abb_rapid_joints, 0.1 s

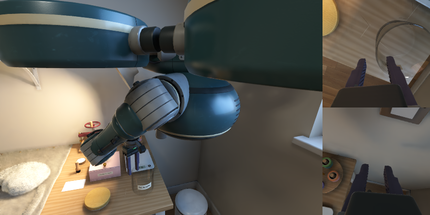R joints 22 73 -14 87 46 -68 41, 405 -542 348, 49 -42 -76, -60 -80 5, 26. L joints 48 6 -85 87 48 -88 66, 256 -17 144, 0 0 -100, -26 -97 0, 34. Torso joints 698. Camera -138 454 647, 44 -84 -30, -88 -47 2
T_ROB_R: MoveAbsJ [22.4,73.2,-14.2,87.0,46.5,-68.0,40.5], vmax, fine, tool0;
T_ROB_R: g_MoveTo 25.5;
T_ROB_L: MoveAbsJ [47.9,5.6,-85.4,86.8,48.4,-87.7,65.5], vmax, fine, tool0;
T_ROB_L: g_MoveTo 33.7;
Set_torso [698.3];

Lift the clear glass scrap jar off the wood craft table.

T_ROB_R: MoveAbsJ [23.7,72.9,-14.7,87.3,48.6,-70.5,38.7], vmax, fine, tool0;
T_ROB_R: g_MoveTo 25.8;
T_ROB_L: MoveAbsJ [47.9,5.6,-85.4,86.8,48.4,-87.7,65.6], vmax, fine, tool0;
